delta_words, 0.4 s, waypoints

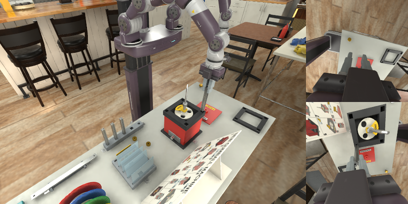R 249 451 627, 0 100 0, -67 0 74, 15. L 435 451 1075, 0 100 0, 72 0 -69, 30. Base. Camera 772, -2 64 77, 100 2 0

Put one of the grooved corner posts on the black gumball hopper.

R down 14 tipaway 0 close 15 L right 0 tipaway 0 B500500500
